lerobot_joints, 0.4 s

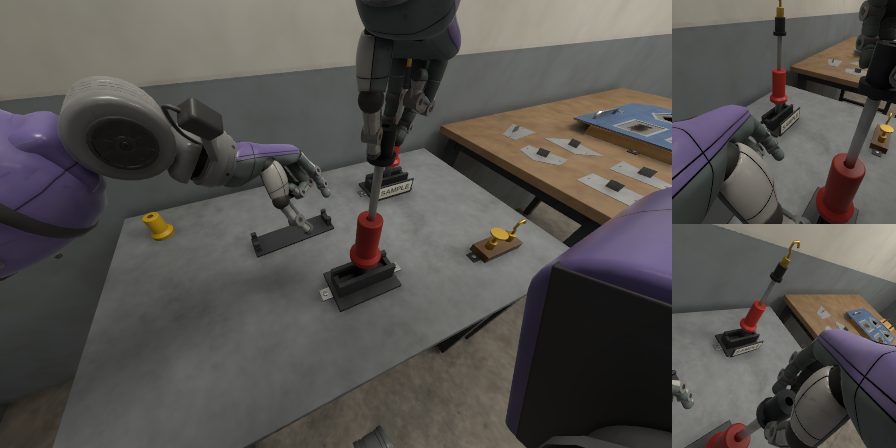R joints 9 138 63 129 112 -107 134, 377 -202 312, 2 0 -100, 43 -90 1, 27, tips 15 24 124, 24 67 125, 6 67 125, -10 43 57. L joints 117 26 -75 110 87 -53 49, 432 -134 196, -39 -42 -82, -70 71 -3, 44, tips 15 -6 124, 15 -87 125, 6 -44 74, -10 -40 66. Torso joints 303. Base. Camera 189 -39 425, 61 -33 -72, -48 -88 0
{"right_j1.pos": 9.3, "right_j2.pos": 138.4, "right_j3.pos": 62.9, "right_j4.pos": 128.9, "right_j5.pos": 111.7, "right_j6.pos": -107.3, "right_j7.pos": 133.8, "right_grip.pos": 29, "right_thumb_x.pos": 15.0, "right_thumb_y.pos": 24.2, "right_thumb_z.pos": 123.9, "right_index_x.pos": 23.9, "right_index_y.pos": 66.7, "right_index_z.pos": 125.4, "right_middle_x.pos": 5.6, "right_middle_y.pos": 66.6, "right_middle_z.pos": 125.2, "right_ring_x.pos": -10.1, "right_ring_y.pos": 43.0, "right_ring_z.pos": 56.6, "left_j1.pos": 117.1, "left_j2.pos": 26.1, "left_j3.pos": -75.0, "left_j4.pos": 109.6, "left_j5.pos": 87.3, "left_j6.pos": -52.9, "left_j7.pos": 48.7, "left_grip.pos": 46, "left_thumb_x.pos": 15.3, "left_thumb_y.pos": -6.3, "left_thumb_z.pos": 124.4, "left_index_x.pos": 15.3, "left_index_y.pos": -87.5, "left_index_z.pos": 125.5, "left_middle_x.pos": 6.1, "left_middle_y.pos": -43.6, "left_middle_z.pos": 74.1, "left_ring_x.pos": -10.0, "left_ring_y.pos": -40.1, "left_ring_z.pos": 65.6, "t1.pos": 302.8, "forward.pos": 0.0, "left.pos": 0.0, "turn_left.pos": 0.0}

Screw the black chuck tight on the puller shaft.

{"right_j1.pos": 10.9, "right_j2.pos": 116.5, "right_j3.pos": 67.6, "right_j4.pos": 138.8, "right_j5.pos": 99.6, "right_j6.pos": -89.9, "right_j7.pos": 82.0, "right_grip.pos": 40, "right_thumb_x.pos": 15.0, "right_thumb_y.pos": 20.0, "right_thumb_z.pos": 123.9, "right_index_x.pos": 23.9, "right_index_y.pos": 73.9, "right_index_z.pos": 125.4, "right_middle_x.pos": 6.6, "right_middle_y.pos": 73.9, "right_middle_z.pos": 125.2, "right_ring_x.pos": -10.1, "right_ring_y.pos": 41.3, "right_ring_z.pos": 64.8, "left_j1.pos": 117.1, "left_j2.pos": 26.1, "left_j3.pos": -75.0, "left_j4.pos": 109.5, "left_j5.pos": 87.3, "left_j6.pos": -52.9, "left_j7.pos": 48.6, "left_grip.pos": 46, "left_thumb_x.pos": 15.3, "left_thumb_y.pos": -6.1, "left_thumb_z.pos": 124.2, "left_index_x.pos": 15.0, "left_index_y.pos": -88.0, "left_index_z.pos": 125.5, "left_middle_x.pos": 6.1, "left_middle_y.pos": -43.9, "left_middle_z.pos": 74.3, "left_ring_x.pos": -10.1, "left_ring_y.pos": -40.8, "left_ring_z.pos": 65.1, "t1.pos": 302.9, "forward.pos": 0.0, "left.pos": 0.0, "turn_left.pos": 0.0}
